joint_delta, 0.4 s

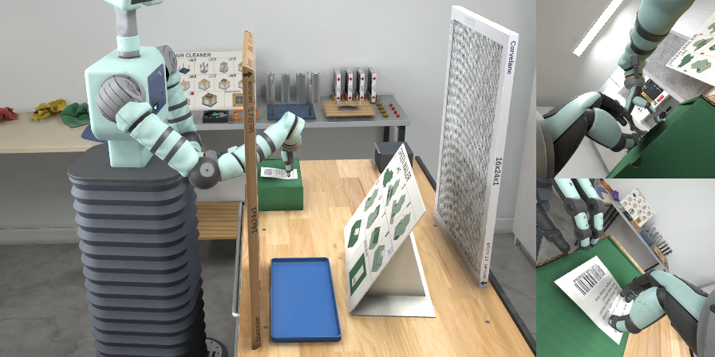R joints 45 14 -26 80 96 -106 -18, 470 -13 1041, 4 1 -100, -7 100 1, 34, tips 12 16 104, 18 63 105, 3 62 105. L joints 15 7 -72 106 -49 -101 110, 360 -25 1063, 86 9 -50, -50 -5 -87, 24, tips 13 -21 104, 17 -58 106, 4 -58 105. Torso joints 402. Base. Camera 607 -1924 1821, -10 92 -39, 100 10 -2

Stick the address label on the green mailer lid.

R496497499493492504492499t501502501i500501501m500500501 L478498468508486471513501t500500501i500500500m500500500 B500500500
